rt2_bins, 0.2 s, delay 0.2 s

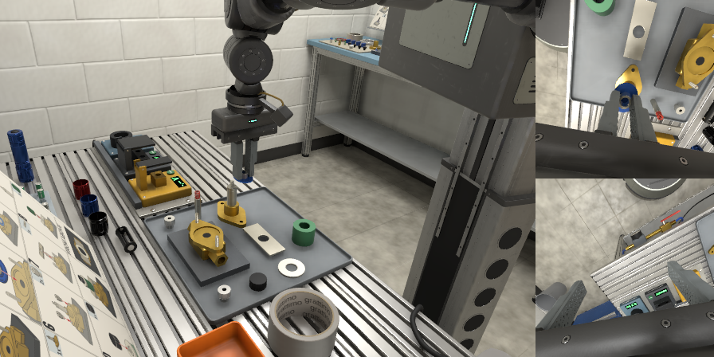R 412 -330 1129, 0 0 -100, 0 100 0, 110. L 486 -1 972, 0 0 -100, 95 30 0, 15. Base. Camera 656 652 1325, -28 -83 -48, -96 29 6

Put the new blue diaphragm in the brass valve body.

0 128 128 128 128 128 128 0 151 154 120 128 128 128 225 128 128 128
